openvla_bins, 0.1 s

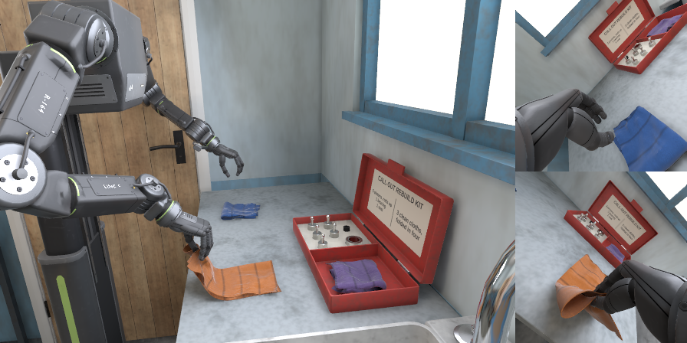R -134 196 825, 14 95 29, 98 -17 9, 0, tips 13 31 105, 18 42 106, 3 40 106, -11 38 103, -23 39 92. L -92 8 1263, 19 95 27, -98 16 13, 23, tips 13 -22 104, 17 -57 105, 3 -57 105, -11 -57 102, -23 -58 92. Base. Camera 514, -5 -96 -28

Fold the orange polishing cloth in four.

126 130 129 128 128 126 0 128 128 128 128 128 128 128 128 128 128 128 128 128 128 128 128 128 128 128 128 128 71 128 128 128 128 128 128 128 128 128 128 128 128 128 128 128 128 128 128
